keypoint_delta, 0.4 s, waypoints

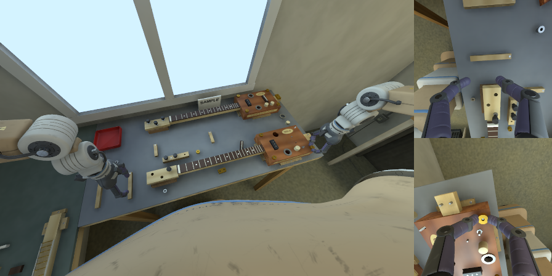R 506 580 320, 0 100 0, 2 0 -100, 12, tips 0 -15 145, 0 14 146. L -313 544 140, 0 100 0, -25 0 97, 47, tips 0 32 146, 0 -32 146. Base. Head -14 57. Camera 646, 0 84 54, 100 0 0

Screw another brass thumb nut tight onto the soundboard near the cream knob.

R501499500509499486489499514t500520490i500468483 L501500500496500504499500495t500500500i500499500 B500500500 E500500
